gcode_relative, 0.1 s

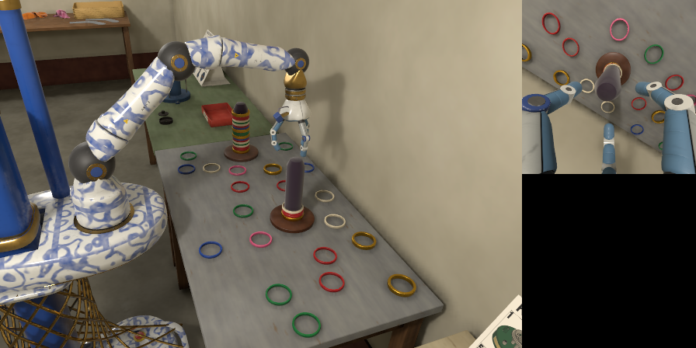R 629 3 274, 0 -12 -99, -8 99 -12, 86, tips 0 -52 147, 44 26 147, -44 25 146. Base. Camera 168 -989 837, 29 80 -52, 95 -33 2

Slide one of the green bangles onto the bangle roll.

G91 G1 X-13.1 Y9.3 Z-7.4 A0.0 B0.0 C0.0 S63.7
M100 (thumb) 0.0 4.3 -5.0
M100 (index) -0.8 -0.5 -2.0
M100 (middle) 1.9 -0.5 -3.0
